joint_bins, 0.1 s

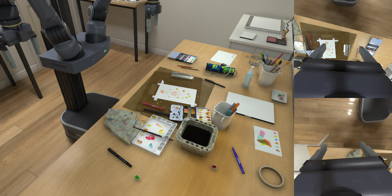R joints 48 -4 -7 88 -12 79 -55, 220 -552 1079, 0 0 -100, 0 100 0, 110. L joints -30 47 -4 55 -15 88 28, 546 17 1066, 0 0 -100, 0 100 0, 110. Torso joints 487. Base. Camera 912 -1021 1438, -28 72 -63, 93 36 1

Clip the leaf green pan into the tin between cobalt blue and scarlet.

128 128 128 128 128 128 128 255 128 128 128 128 128 128 128 255 128 139 127 129
